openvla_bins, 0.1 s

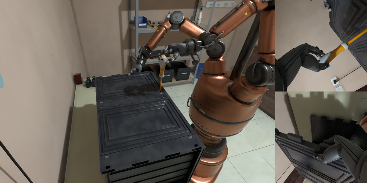R -54 -92 953, -51 51 -70, -1 81 59, 13, tips 12 23 104, 17 48 105, 0 49 105, -11 49 102. L 115 -139 658, -64 68 -36, 74 44 -51, 23, tips 13 -20 105, 20 -55 105, 5 -56 105, -8 -36 47. Camera 788, 1 -81 -59

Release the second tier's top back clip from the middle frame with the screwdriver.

128 128 128 128 128 128 0 128 128 128 128 128 128 128 128 128 128 128 128 130 128 131 128 128 128 26 128 128 128 128 128 128 128 128 128 128 128 128
